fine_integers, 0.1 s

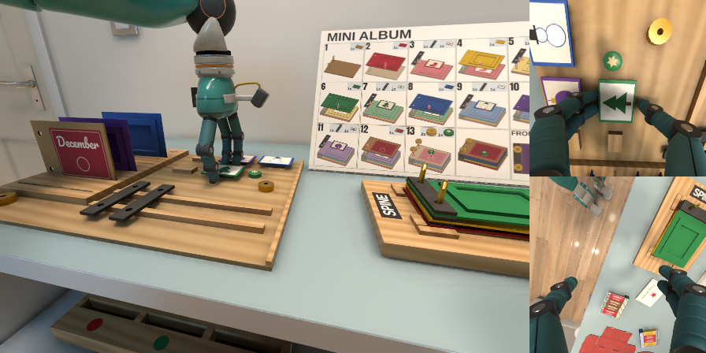R 422 -194 1030, 0 0 -100, 75 66 0, 114, tips 0 -66 145, 12 65 147, -12 65 147. L 500 315 883, 1 -1 -100, -96 -27 -1, 56, tips 0 37 146, 12 -36 147, -12 -36 146. Base. Head 30 21. Camera 185 46 1020, 81 47 -36, 50 -87 0
42218,-19427,102967,13012,28553,55,11399,0,-6637,14536,1151,6464,14686,-1152,6479,14691,50012,31465,88297,-24975,19028,-181,5554,0,3681,14560,1151,-3589,14665,-1152,-3576,14649,0,0,0,5228,3654

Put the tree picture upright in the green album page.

42236,-19456,102941,13014,28553,53,11484,0,-6630,14541,1152,6498,14678,-1151,6513,14683,50026,31438,88327,-24974,19024,-203,5041,0,3289,14559,1151,-3189,14665,-1152,-3176,14649,-2,20,0,5243,3645
